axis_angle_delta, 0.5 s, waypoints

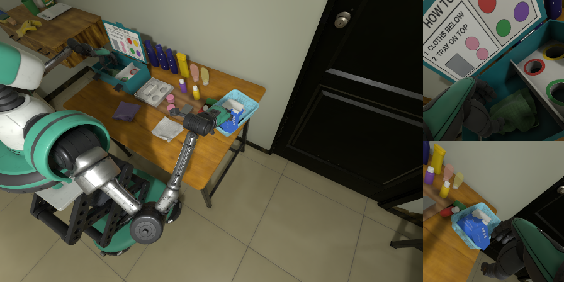R 423 -464 903, 15 0 -99, 99 0 15, 55, tips 15 11 124, 21 82 125, 4 82 125, -12 82 122, -27 85 109. L 606 372 783, 1 1 -100, -100 7 -1, 42, tips 15 -19 124, 21 -76 125, 4 -75 125, -12 -76 122, -28 -77 109. Base. Camera 39 -700 1528, 42 30 -86, 48 -88 -7

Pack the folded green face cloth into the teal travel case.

right position: 0.0 0.0 0.0; gripper: 5.6; thumb: 0.0 -0.1 0.0; index: 0.0 0.0 0.0; ring: 0.0 0.0 0.0; little: 0.0 0.0 0.0
left position: -0.2 -0.1 -3.9; rotation: -0.11 0.99 -0.01 0.7; gripper: 2.8; thumb: 0.1 -1.2 -0.1; index: 0.0 0.7 -0.1; middle: 0.0 0.5 -0.1; ring: 0.0 0.4 0.0; little: 0.0 0.4 0.0
base: 0.0 0.0 0.0
